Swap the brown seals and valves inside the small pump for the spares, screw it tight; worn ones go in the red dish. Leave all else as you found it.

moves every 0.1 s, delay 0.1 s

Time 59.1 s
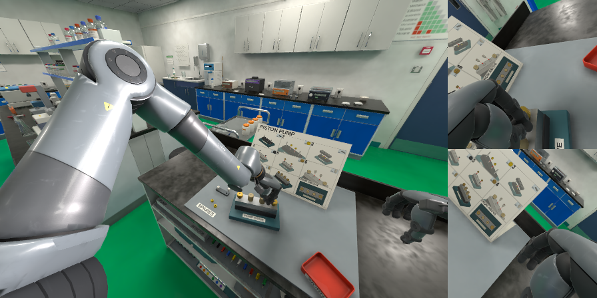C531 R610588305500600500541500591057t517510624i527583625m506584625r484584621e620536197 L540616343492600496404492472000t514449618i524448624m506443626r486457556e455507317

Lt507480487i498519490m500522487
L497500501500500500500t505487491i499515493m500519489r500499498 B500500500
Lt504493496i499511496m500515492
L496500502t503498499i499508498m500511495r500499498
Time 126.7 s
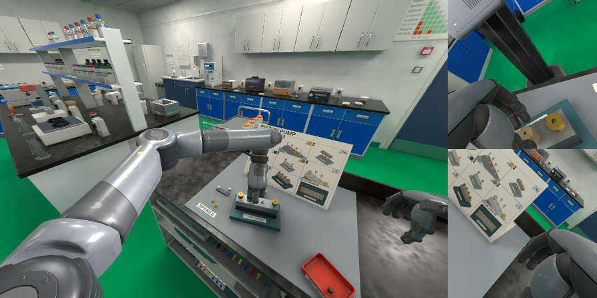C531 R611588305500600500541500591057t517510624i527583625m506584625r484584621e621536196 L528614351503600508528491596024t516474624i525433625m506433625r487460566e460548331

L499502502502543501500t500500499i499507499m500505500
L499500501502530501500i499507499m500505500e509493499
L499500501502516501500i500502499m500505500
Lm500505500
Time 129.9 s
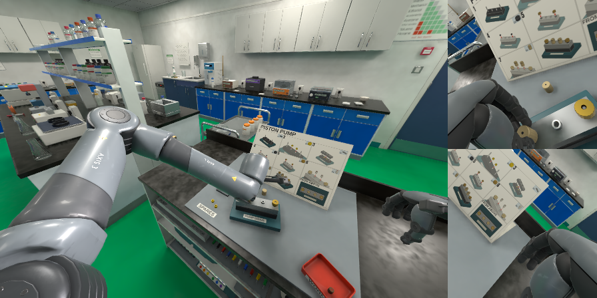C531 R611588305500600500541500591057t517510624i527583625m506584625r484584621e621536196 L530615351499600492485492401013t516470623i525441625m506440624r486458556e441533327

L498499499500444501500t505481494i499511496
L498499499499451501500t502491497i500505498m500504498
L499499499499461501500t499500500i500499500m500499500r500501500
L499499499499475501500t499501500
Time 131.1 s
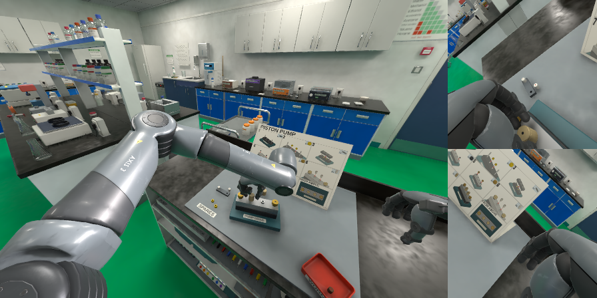C531 R611588305500600500541500591057t517510624i527583625m506584625r484584621e621536196 L529614352507600495577492437028t516476624i525432625m506432625r487460562e458536329

L500497499500551500500r500500503
L501496498501554500500
L502497498501555500500e461496494
L502499498500555500500
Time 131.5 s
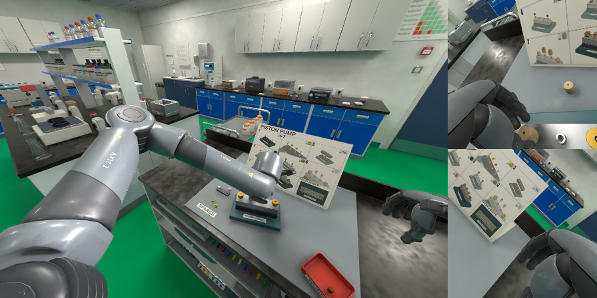C531 R611587305500600500541500591057t517510624i527583625m506584625r484584621e621536196 L529613351501600492517492402026t517475624i525432625m506432625r487460566e445533328

L501500498500555500500e464497490
L500500499500554499500
L501499499500552499500
L501499499500546499500e492489494
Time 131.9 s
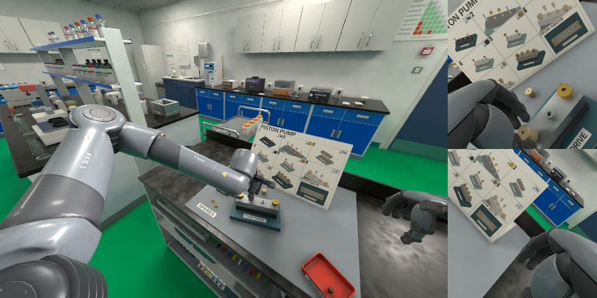C531 R611588305500600500541500591057t517510624i527583625m506584625r484584621e621536196 L530613350494600494439491421026t517475624i525432625m506432625r487460566e431532324

L501498501500540499500
L500499501500536500500
L500500500500535500500
L499500500501535500500e503516506
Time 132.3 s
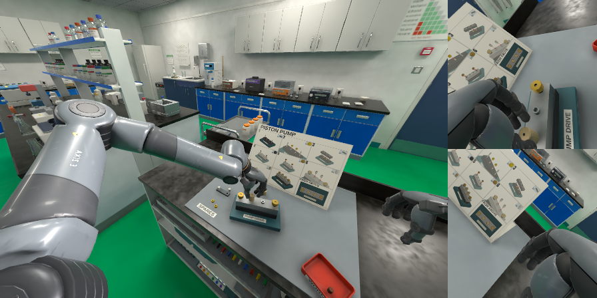C531 R611588305500600500541500591057t517510624i527583625m506584625r484584621e621536196 L529614350491600498404491473026t517475624i525432625m506432625r487460566e429529323

L499500500501536500500
L498501499500540501500
L499501498500546501500
L499501498500551501500e528522512
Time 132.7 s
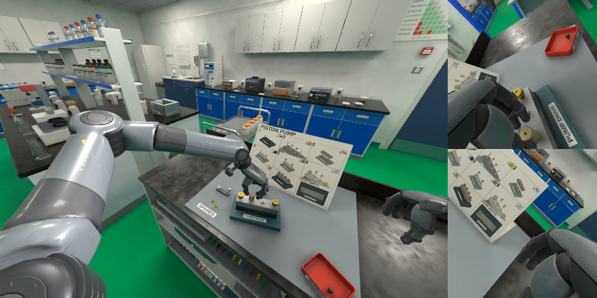C531 R611588305500600500541500591057t517510624i527583625m506584625r484584621e621536196 L529613350491600503404491528026t517475624i525432625m506432625r487460566e432536326

L499501499500553501500
L499500500500555501500e541515509
L498501500500556501500
L498501501501557501500e543508503
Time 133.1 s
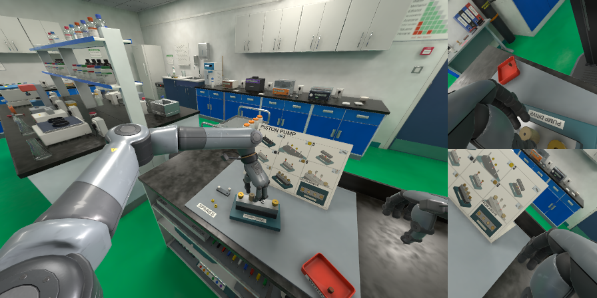C531 R611588305500600500541500591057t517510624i527583625m506584625r484584621e621536196 L529613350496600508453491588026t517475624i525432625m506432625r487460566e445545330

L498503501501556501500
L498503502501555501500t500495500i499506500m500505500e534503498
L498504502502556501500
L499502502502550502500t500497500i499507500m500505500
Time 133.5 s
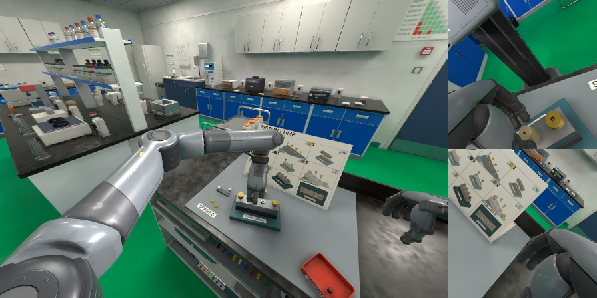C531 R611588305500600500541500591057t517510624i527583625m506584625r484584621e621536196 L528615351504600507534492594024t517474624i525433625m506433625r487460566e461549331

L499502502502540502500t500501500i499507500m500505500e514497498
L499501501501526501500i499507500m500505500
L499499501501511501500i500502499m500505500
Lt500493499i500505498m500501499
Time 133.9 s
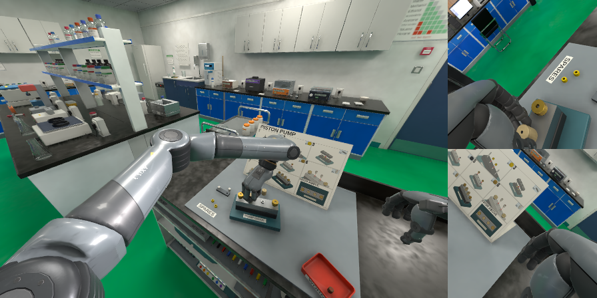C531 R611588305500600500541500591057t517510624i527583625m506584625r484584621e621536196 L528615351507600504581492558017t517473624i525439626m506439625r487460566e467548330

L500500502501500500500t501485496i499508497m500503498r500499498
L500500501t501483495i499509497m500504497r500500497
Lt501486496m500506497r500500497
L500500500500492500500r500500497
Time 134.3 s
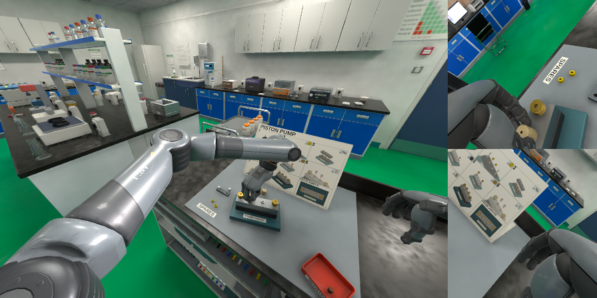C531 R611588305500600500541500591057t517510624i527583625m506584625r484584621e621536196 L528615351507600505582491556014t517471623i525440625m506440625r487460565e467548330

L500499500500478500500r500500497
L501499499500464500500r500500497
L501499499500453500500e486500502
L502499498500447499500t503485496i499510497m500507497r500499497
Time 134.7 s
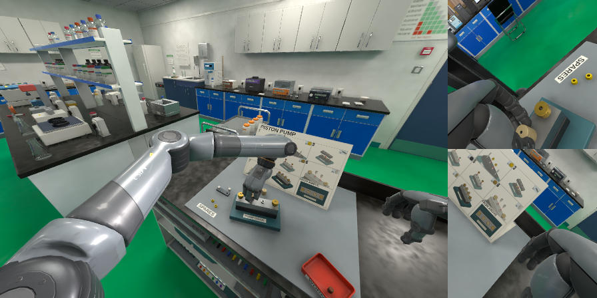C531 R611588305500600500541500591057t517510624i527583625m506584625r484584621e621536196 L528615351505600507568491573014t516470623i525441625m506440624r487460561e465549330

L502499498500445499500t503483495i499511496m500508496e468496502
L502498499500445499500t503482494r500499498
L502498500500445499500r500499498e459492498
L502498500500446499500
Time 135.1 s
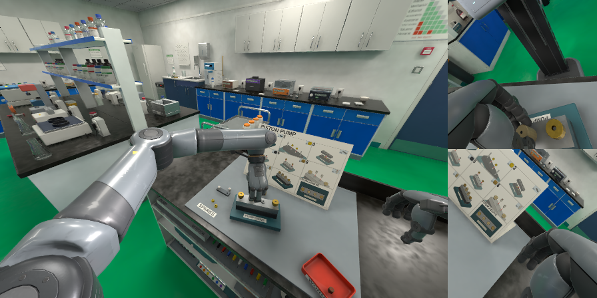C531 R611587305500600500541500591057t517510624i527583625m506584625r484584621e621536196 L529615350498600509484490598014t516470623i525441625m506440624r487459558e453547331

L502498500500445499500r500499499e461484493
L502498501500445499500
L502498501500446499500e472476489
L503497501500450499500e481470488
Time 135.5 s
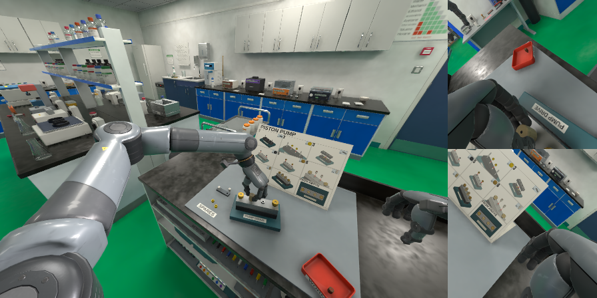C531 R611588305500600500541500591057t517510624i527583625m506584625r484584621e621536196 L529615350491599506417490555014t517470623i525441625m506440624r486458556e436542328

L502497501500459498500
L502497501500464498500
L502497501500465499500e498481493
L502497501500465500500e502484495
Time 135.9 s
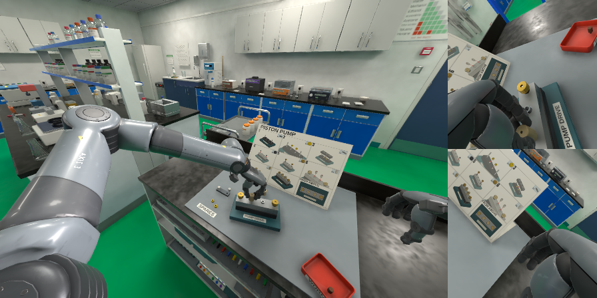C531 R611588305500600500541500591057t517510624i527583625m506584625r484584621e621536196 L529616350490600500401490492014t516470623i525441625m506440624r486457556e430531324

L502497500500465500500
L501498500500463499500
L500498500500455499500e506506504
L500498501499448500500
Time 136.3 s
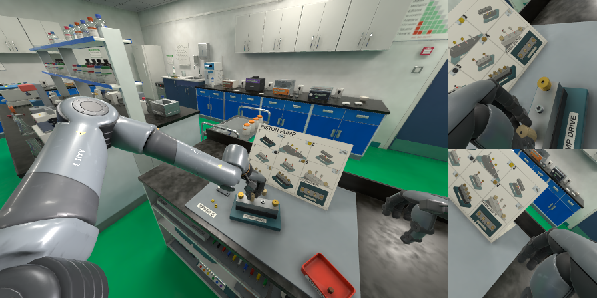C531 R611588305500600500541500591057t517510624i527583625m506584625r484584621e621536196 L530615350492600495419491442013t516470623i525441625m506440624r486457556e430528323

L500499501500445500500e527502509
L499498501500444500500
L499498501500444500500e539500507
L498499500499443501500
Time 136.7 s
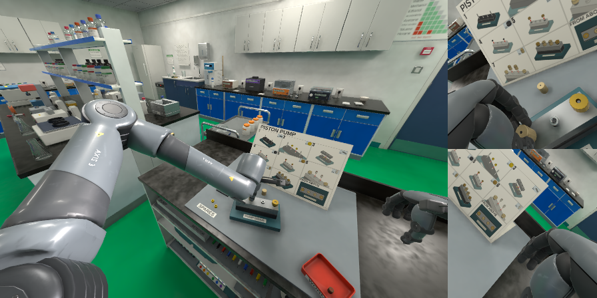C531 R611588305500600500541500591057t517510624i527583625m506584625r484584621e621536196 L530615351498600492475492404013t516470623i525441625m506439624r486457556e440530326

L498500500499444501500e541504504
L497500500499446501500
L497499499499456501500
L498499498498468501500
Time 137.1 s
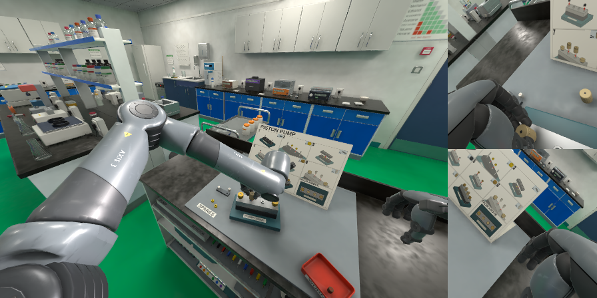C531 R611588305500600500541500591057t517510624i527583625m506584625r484584621e621536196 L529614352507600495563492423013t516470623i525441625m506440624r486457556e456531328

L499500498499483501500e512501499
hold
Lt504482495m500509497
L499500500
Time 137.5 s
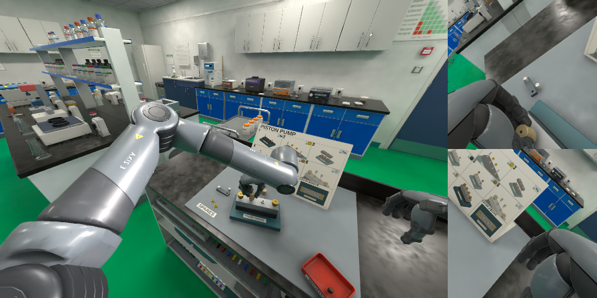C531 R611587305500600500541500591057t517510624i527583625m506584625r484584621e621536196 L529614352507600496583492445013t516470623i525441625m506440624r486457556e461532328

hold
hold
L500496500
L500489500
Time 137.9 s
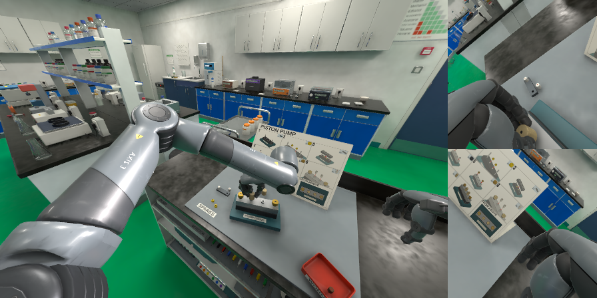C531 R611587305500600500541500591057t517510624i527583625m506584625r484584621e621536196 L529614352507600496583492444013t517470623i525441625m506440624r486457556e461532328

L500483500500503500500
L501480501500509500500
L504483509500520500500
L506490520500532500500
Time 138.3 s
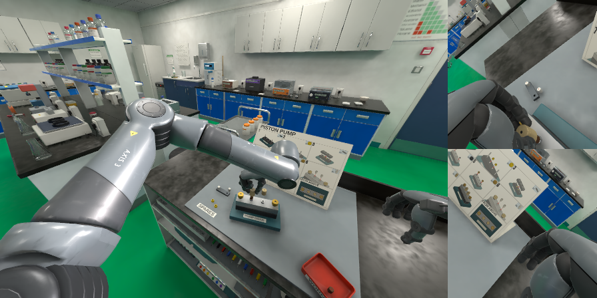C531 R611587305500600500541500591057t517510624i527583625m506584625r484584621e621536196 L529608352507600496581492441013t517470623i525441625m506440624r486457556e459529327

L509502532500539500500e485501501
L511514541500542500500e487508503
L512525543501544500500e489516505
L511534541501544500500e489521505
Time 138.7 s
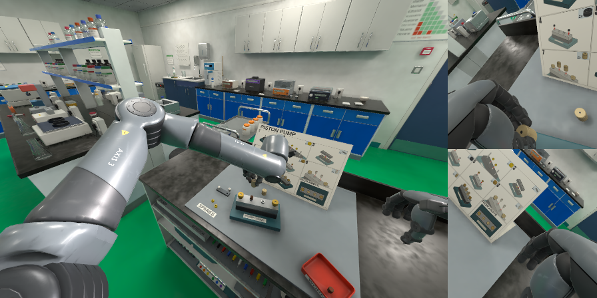C531 R611588305500600500541500591057t517510624i527583625m506584625r484584621e621536196 L533608364502600492536491407013t517470623i525441625m506440624r486457556e454530328

L508539533501544499500e490523505
L506542524501544499500e490523504
L503537515501538499500
L501529507501529499500
